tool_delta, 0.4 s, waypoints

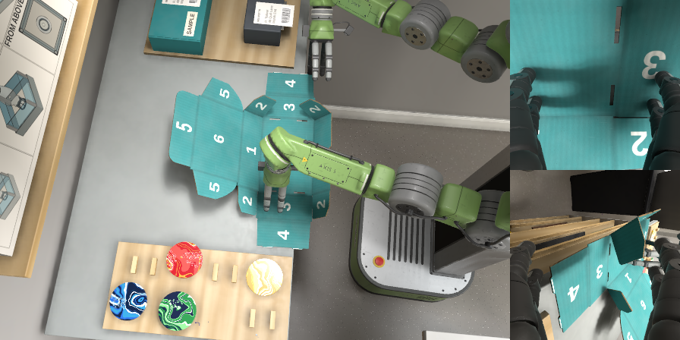R 181 1234 741, -2 59 -81, -1 -81 -59, 126, tips 19 -74 147, 18 74 147, -18 74 147, -18 -74 147. L 53 1272 424, 0 100 0, -9 0 -100, 126, tips 18 74 147, 18 -74 147, -18 -74 147, -18 74 147. Base. Camera 1287, 0 94 34, 100 0 0

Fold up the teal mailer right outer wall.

R495532537499500500500t500500500i500500500m500500500r500500500 L503501516500500501491t499494502i500506501m500502501r500497500 B500500500
